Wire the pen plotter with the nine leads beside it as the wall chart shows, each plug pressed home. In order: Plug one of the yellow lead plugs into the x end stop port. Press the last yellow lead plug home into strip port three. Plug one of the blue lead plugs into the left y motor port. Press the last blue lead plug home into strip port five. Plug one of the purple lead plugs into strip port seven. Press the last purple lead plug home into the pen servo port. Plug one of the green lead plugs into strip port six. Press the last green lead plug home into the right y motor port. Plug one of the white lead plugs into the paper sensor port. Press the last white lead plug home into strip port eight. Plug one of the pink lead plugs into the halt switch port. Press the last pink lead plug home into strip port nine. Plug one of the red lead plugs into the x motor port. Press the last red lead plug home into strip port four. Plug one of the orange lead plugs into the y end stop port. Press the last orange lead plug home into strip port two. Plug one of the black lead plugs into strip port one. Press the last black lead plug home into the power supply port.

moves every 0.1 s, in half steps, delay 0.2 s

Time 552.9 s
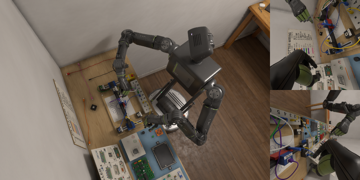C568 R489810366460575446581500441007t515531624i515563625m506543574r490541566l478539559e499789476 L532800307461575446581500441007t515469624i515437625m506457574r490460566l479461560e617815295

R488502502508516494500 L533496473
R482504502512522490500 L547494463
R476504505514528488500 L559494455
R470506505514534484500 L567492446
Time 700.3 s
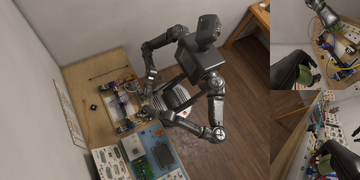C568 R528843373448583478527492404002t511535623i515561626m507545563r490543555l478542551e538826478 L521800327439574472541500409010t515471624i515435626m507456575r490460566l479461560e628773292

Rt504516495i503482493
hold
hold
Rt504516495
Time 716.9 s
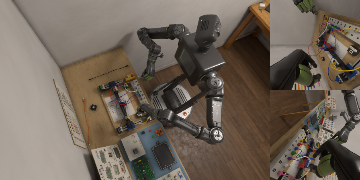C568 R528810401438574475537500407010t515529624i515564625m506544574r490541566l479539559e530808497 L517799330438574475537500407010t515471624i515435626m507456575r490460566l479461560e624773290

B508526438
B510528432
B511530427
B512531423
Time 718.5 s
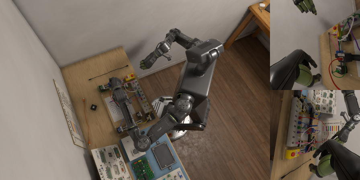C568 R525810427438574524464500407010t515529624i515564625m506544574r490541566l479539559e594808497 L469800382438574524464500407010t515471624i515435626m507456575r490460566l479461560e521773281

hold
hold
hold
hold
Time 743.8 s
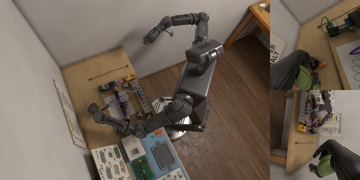C568 R532803477438574525462500407010t515529624i515564625m506544574r490541566l479539559e640777509 L440853354506600505566500425010t517471606i518436608m506456574r490459566l478461560e522816307

L513512523497502505500
L506520510
L501522498
L500520496
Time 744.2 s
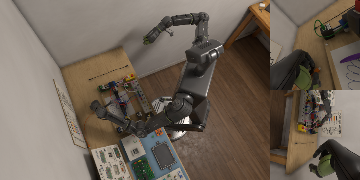C568 R532803477438574525462500407010t515529624i515564625m506544574r490541566l479539559e640777509 L443855359502600502564500423010t517471606i518436608m506456574r490459566l478461560e523818308

L499512497
hold
hold
hold
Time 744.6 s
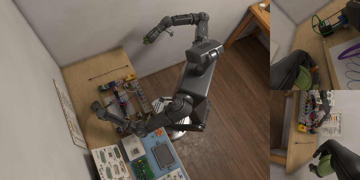C568 R532803477438574525462500407010t515529624i515564625m506544574r490541566l479539559e640777509 L443859359503600502564500423010t517471606i518436608m506456574r490459566l478461560e524819308

L501500498
L501504498
L500506500
hold
L503506499i500499500
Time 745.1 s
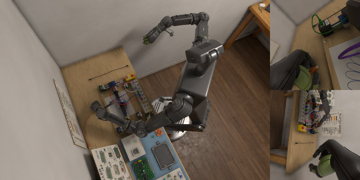C568 R532803477438574525462500407010t515529624i515564625m506544574r490541566l479539559e640777509 L442859359502600503564500423010t517471606i518436608m506457574r490459566l478461560e524819308

hold
Li500498500
hold
hold
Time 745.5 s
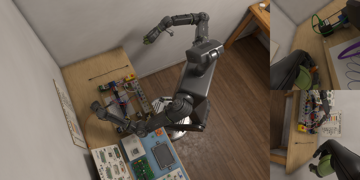C568 R532803477438574525462500407010t515529624i515564625m506544574r490541566l479539559e639778509 L442859359502600503564501424010t517471606i518435607m506457574r490459566l478461560e524819309

L501504498t501500500
L501502498t501495500i500504500
Lt500495500
Li500504500
L504502497i501505500
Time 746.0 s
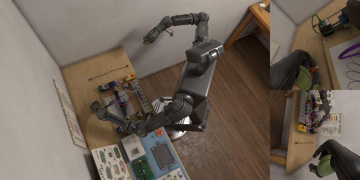C568 R532803477438574525462500407010t515529624i515564625m506544574r490541566l479539559e639778509 L442859359502600503564501423008t518469606i518436607m506457574r490459566l478461560e524819309

Lt500499500
Lt500499500i500505500
Lt500502500i499500500
Lt500500499i500502499m500500499r500500499l500500499
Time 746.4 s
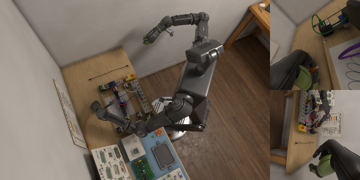C568 R532803477438574525462500407010t515529624i515564625m506544574r490541566l479539559e639778509 L442859359502600503564501423002t517466606i519441608m506457574r490459566l478461560e524819309

Lt501498498m500500497r500500497l501500497
Lt501496498i501504498
Lm500500497r500500497
Lm500500497r500500497l500500498
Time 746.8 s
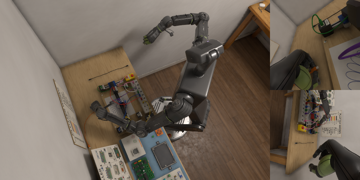C568 R532803477438574525462500407010t515529624i515564625m506544574r490541566l479539559e640777509 L442859359502600503564501423002t518466605i518442607m506456573r490459564l479461558e524819309

Li500503499m500500497l500500498
Lm500500497r500500497l500500498
Lt500497499m500500497r500500497l501499498
hold
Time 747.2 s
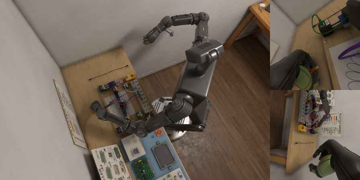C568 R532803477438574525462500407010t515529624i515564625m506544574r490541566l479539559e640777509 L442859359502600503564501423001t518466606i518442607m506456570r490459561l479461555e524819309

Li501504499m500500497r499499498l500499498
R501498498
hold
hold
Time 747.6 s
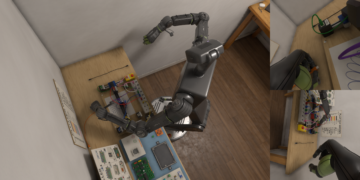C568 R532803477438574525462500407010t515529624i515564625m506544574r490541566l479539559e640777509 L442859359502600503564501423002t518466606i519442607m506456566r490459558l479460553e524819309

hold
L503494499
L503486499
L501480498
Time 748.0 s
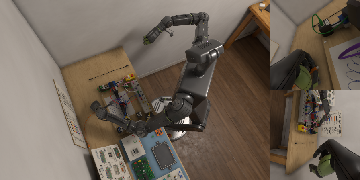C568 R532804477438574525462500407010t515529624i515564625m506544574r490541566l479539559e639778509 L442859359502600503564501423001t518466606i519443608m506456566r490459558l478460552e524819309

L501478498
L501478498
L501478498
L501478498
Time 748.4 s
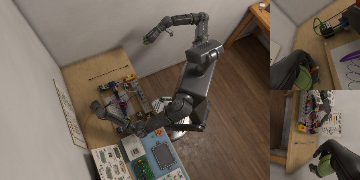C568 R532803477438574525462500407010t515529624i515564625m506544574r490541566l479539559e639778509 L442856359503600502564500423001t518466606i519443608m506456565r490459558l478460552e523819308

L501480498
L501486498
L503494499
hold
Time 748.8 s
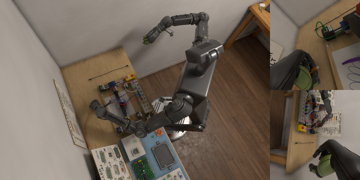C568 R532803477438574525462500407010t515529624i515564625m506544574r490541566l479539559e640778509 L442852359502600502564500423001t518466606i519443608m506456565r490459558l478460552e523817308

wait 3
L501490498t500495499i501505497m500499498r500499499l500499499
L499482497t500495498
L500474496i501506497
L501470494t501494498m500500499r500499499
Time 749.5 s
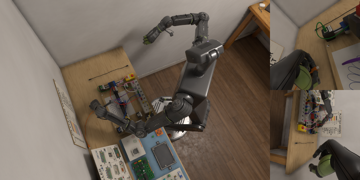C568 R532804477438574525462500407010t515529624i515564625m506544574r490541566l479539559e640778509 L442851359503600502564500423001t518466606i519443608m506456565r490459558l478459552e522817307

L500464491499500502500
L499458488496500503500
L498452483495500504500
L499450481495502504500
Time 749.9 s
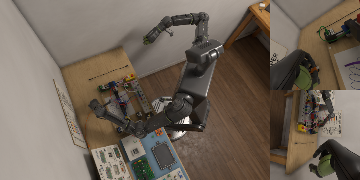C568 R532803477438574525462500407010t515529624i515564625m506544574r490541566l479539559e640778509 L442846358502600502564500423001t517465606i519443608m506455563r490457556l478459552e521815306

L499446477494500506500
L497440471493500510500
L496436464492500511500
L497432458489500512500
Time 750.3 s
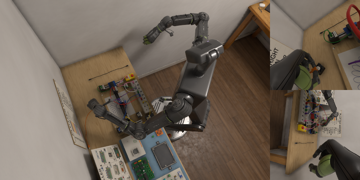C568 R532804477438574525462500407010t515529624i515564625m506544574r490541566l479539559e640778509 L441835354498600498564500423001t518465606i519443608m506455563r490457556l478459551e520811304

L497430455487500516500
L496430452486500518500
L497426451486500518500
L497424453484500517500
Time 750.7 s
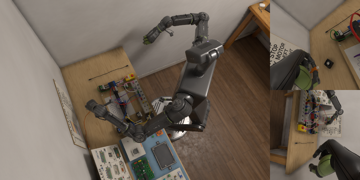C568 R532803477438574525462500407010t515529624i515564625m506544574r490541566l479539559e640778509 L440821345489599490564500423001t518465606i519443608m506455563r490457556l478459551e519806298

L500424457484500517500
L501422460486500518500
L502420462486502518500
L503418465484502517500
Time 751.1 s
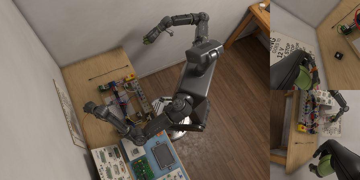C568 R532803477438574525462500407010t515529624i515564625m506544574r490541566l479539559e639778509 L439806335476595480564500423001t518465606i519443608m506455563r490457556l478459551e518799292

L504418471484500517500
L505416473486500518500
L506416476486500518500
L508416481486500518500
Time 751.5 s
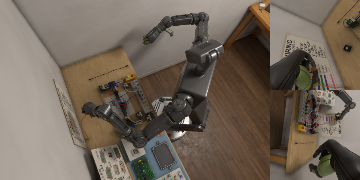C568 R532803477438574525462500407010t515529624i515564625m506544574r490541566l479539559e639778509 L438788327464588470564500423001t518465606i519443608m506455563r490457556l478459551e517792289

L508420489486502518500
L510424494487504516500
L512430499488504514500
L511434506491504513500
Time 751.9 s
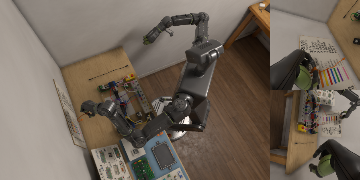C568 R532803477438574525462500407010t515529624i515564625m506544574r490541566l479539559e639778509 L439770323453579462563500423001t518465606i519443608m506455563r490457556l478459551e515785289

L511442508492504511500
L512448511493504510500
L512454511494504508500
L511460513494506508500
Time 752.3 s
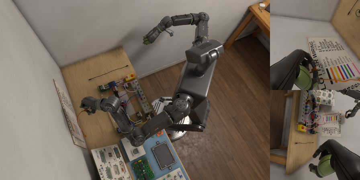C568 R532803477438574525462500407010t515529624i515564625m506544574r490541566l479539559e639778509 L441756323444571457561500421001t518465606i519443608m506455563r490457556l478459551e513779291

L510468512496504507500
L509472509497504505500
L508478506
L506484506498502504500
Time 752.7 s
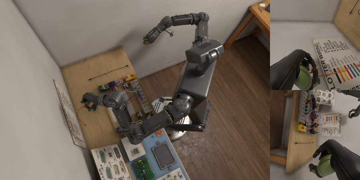C568 R532803477438574525462500407010t515529624i515564625m506544574r490541566l479539559e639778509 L443748326439566456558500419001t518465606i519443608m506455563r490457556l478459551e511775293

hold
L503494499
L503496499
L503498499
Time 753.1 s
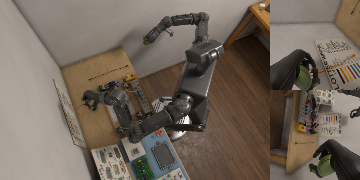C568 R532803477438574525462500407010t515529624i515564625m506544574r490541566l479539559e639778509 L443745327437564456557500418001t518465606i519443608m506455563r490457556l478459551e510773294

hold
hold
hold
hold
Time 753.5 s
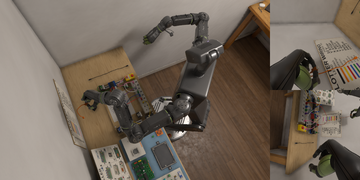C568 R532803477438574525462500407010t515529624i515564625m506544574r490541566l479539559e639778509 L443745327437564456557500418001t518465606i519443608m506455563r490457556l478459551e510773294

L504500497
hold
L503498499
hold
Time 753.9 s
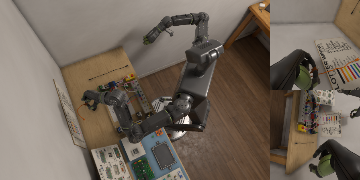C568 R532803477438574525462500407010t515529624i515564625m506544574r490541566l479539559e639778509 L443745327437564456557500418001t518465606i519443608m506455563r490457556l478459551e510773294

hold
hold
hold
hold
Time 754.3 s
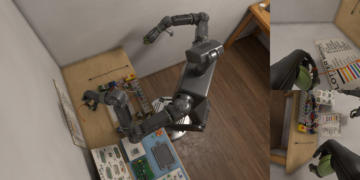C568 R532803477438574525462500407010t515529624i515564625m506544574r490541566l479539559e639778509 L443745327437564456557500418001t518465606i519443608m506455563r490457556l478459551e510773294

hold
hold
hold
hold
